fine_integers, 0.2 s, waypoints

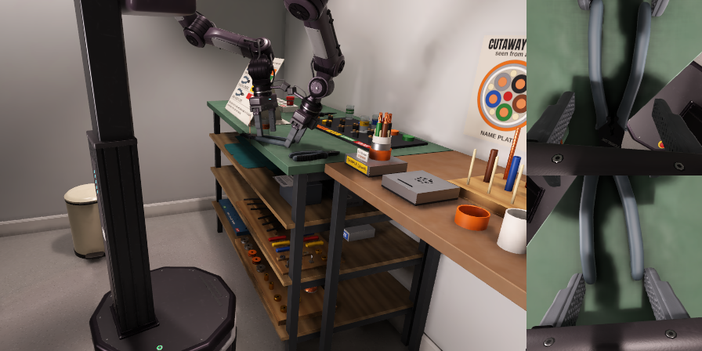R 440 -144 865, -20 38 -90, 88 47 0, 59. L 391 -53 889, 7 -13 -99, -89 -46 0, 78. Base. Camera -269 -1113 1187, 49 80 -35, 86 -52 2
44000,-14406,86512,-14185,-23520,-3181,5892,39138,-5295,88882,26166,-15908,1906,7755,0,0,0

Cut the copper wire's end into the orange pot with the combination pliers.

43917,-14449,86315,-14193,-23534,-3155,5242,39331,-5659,86908,26188,-15881,1914,7755,2,-5,-1
